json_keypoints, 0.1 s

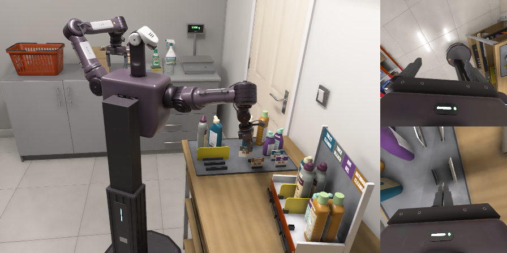R 303 -523 100, 8 -25 -97, -95 -30 0, 3. L 415 357 414, 0 0 -100, 0 -100 0, 110. Base. Camera -1162 -723 959, 83 31 -45, 37 -93 3
{"right": {"points": [293.2, -493.2, 216.3, 313.6, -519.5, 100.4, 291.9, -526.3, 100.4]}, "left": {"points": [415.0, 356.6, 533.9, 414.6, 291.6, 413.9, 414.7, 421.6, 413.9]}, "base": [0.0, 0.0, 0.000]}

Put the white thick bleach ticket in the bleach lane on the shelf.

{"right": {"points": [258.8, -479.9, 220.6, 273.4, -509.2, 104.7, 253.4, -512.2, 104.7]}, "left": {"points": [414.4, 357.4, 533.8, 414.2, 292.3, 413.9, 414.2, 422.3, 413.8]}, "base": [-0.1, 0.0, 0.000]}
